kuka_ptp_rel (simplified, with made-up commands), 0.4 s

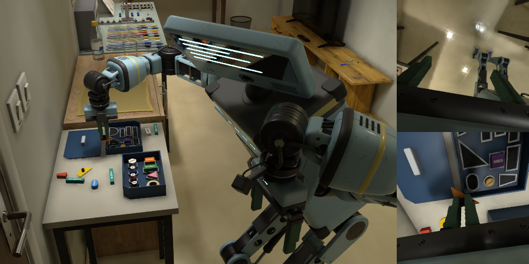R joints 124 74 -93 98 -90 89 -58, 487 -471 860, 0 0 -100, -99 15 0, 9. L joints 48 116 19 127 133 -100 42, 297 361 1095, 0 0 -100, 0 -100 0, 110. Torso joints 341. Base. Camera 636 839 1641, -32 -80 -52, -93 37 0

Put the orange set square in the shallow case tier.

R: PTP_REL {A1 -2.74, A2 7.42, A3 0.00, A4 0.48, A5 -0.78, A6 -2.81, A7 -4.54}
R: GRIP(0.3)
L: PTP_REL {A1 -0.07, A2 -0.02, A3 -0.03, A4 -0.06, A5 -0.07, A6 0.01, A7 -0.06}
